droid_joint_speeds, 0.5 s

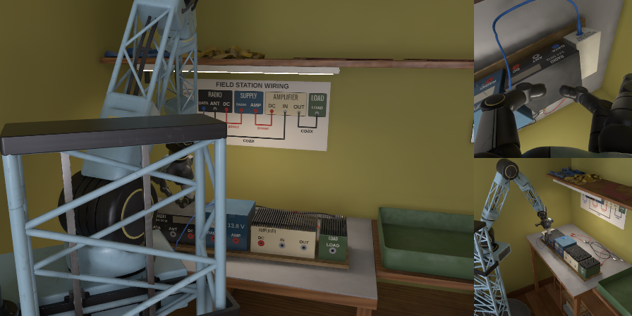R joints 51 24 20 129 33 9 -93, 589 -271 168, 42 -2 -91, 80 47 37, 22, tips 0 -24 158, 30 125 157, 0 21 160, -30 125 157. Torso joints 537. Base. Camera -719 98 636, 88 -40 -24, -41 -91 1

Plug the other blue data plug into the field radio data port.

[-0.65, -0.08, -0.74, -0.11, -0.48, 0.17, 0.74, 0.86, 0.000, 0.000, 0.000, 0.000, 0.000, 0.000, 0.000, 0.000, 0.000, 0.000, 0.000, 0.000, 0.002, 0.000, 0.000, 0.000]
